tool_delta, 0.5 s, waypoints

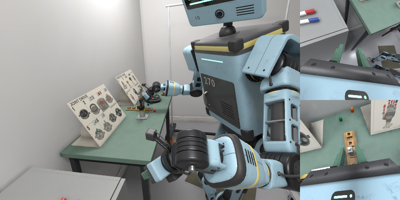R -130 489 1359, -75 64 17, 23 2 97, 32. L -22 381 430, -46 71 53, 75 0 66, 41. Base. Camera 1354, -2 33 94, 100 7 0

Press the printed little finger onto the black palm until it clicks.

R491500507 L499500500 B500500500
